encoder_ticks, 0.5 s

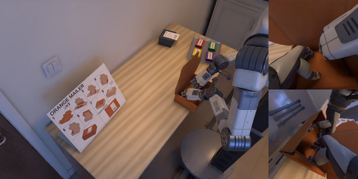R joints -9 28 -49 110 -165 46 135, 289 -42 36, 37 -11 -92, 5 99 -10, 27, tips 12 27 124, 21 69 125, 4 69 125, -12 70 121, -27 72 109. L joints -21 22 -49 106 140 52 -90, 276 51 20, 10 -27 -96, -97 -25 -3, 66, tips 15 -6 124, 21 -88 125, 3 -85 125, -10 -83 122, -27 -90 109. Torso joints 936. Base. Camera 54 896 1103, 40 -48 -78, -77 -64 0
1943,2368,1491,3302,172,2567,3584,27,12,27,124,21,69,125,4,69,125,-12,70,121,-27,72,109,1811,2295,1493,3260,3641,2642,1020,66,15,-6,124,21,-88,125,3,-85,125,-10,-83,122,-27,-90,109,936,0,0,2048

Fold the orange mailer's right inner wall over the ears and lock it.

1942,2382,1494,3290,182,2551,3577,57,22,-4,124,21,69,125,4,69,125,-12,70,121,-27,72,109,1818,2301,1498,3242,3678,2632,1022,67,15,-6,124,21,-88,125,3,-88,125,-16,-92,124,-28,-89,110,936,0,0,2048
